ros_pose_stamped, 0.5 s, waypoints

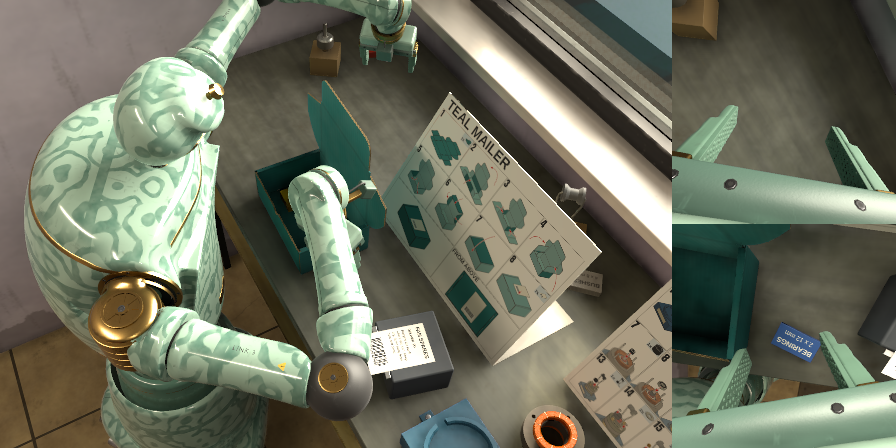R 390 -19 138, 14 16 -98, 77 -64 0, 72. L 496 476 167, 7 34 -94, 97 -23 -1, 92. Base. Camera 398 -695 1116, -1 60 -80, 100 2 0
right_pose: {position: {x: 0.3904, y: -0.0190, z: 0.1381}, orientation: {x: -0.901, y: -0.422, z: -0.096, w: 0.044}}
right_gripper: {position: 0.0720}
left_pose: {position: {x: 0.4964, y: 0.4764, z: 0.1672}, orientation: {x: -0.772, y: -0.611, z: -0.136, w: 0.112}}
left_gripper: {position: 0.0922}
base: {forward: 0.0000, left: 0.0000, turn_left: 0.000}

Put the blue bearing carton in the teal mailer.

right_pose: {position: {x: 0.3858, y: -0.0344, z: 0.1175}, orientation: {x: -0.814, y: -0.572, z: -0.081, w: 0.057}}
right_gripper: {position: 0.0750}
left_pose: {position: {x: 0.4925, y: 0.5642, z: 0.1356}, orientation: {x: -0.718, y: -0.663, z: -0.153, w: 0.146}}
